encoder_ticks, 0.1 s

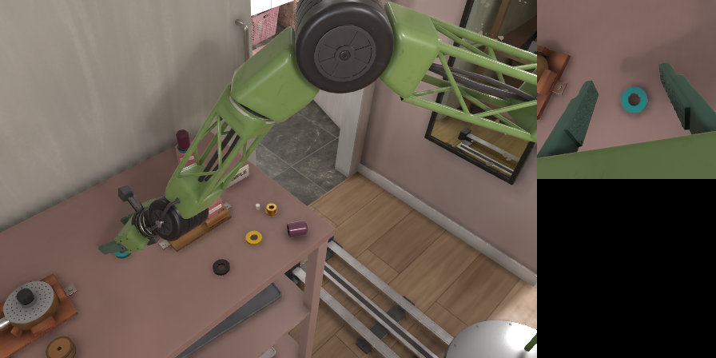R joints -9 66 83 -144 24 -22, 1163 111 910, 78 -12 -62, -15 -99 0, 76. Torso joints 816. Base. Camera 693 659 1689, 14 -71 -69, -98 -19 0
1949,2803,2991,405,2320,1795,76,816,0,0,2048

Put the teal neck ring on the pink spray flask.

1949,2815,2986,395,2326,1805,53,816,0,0,2048
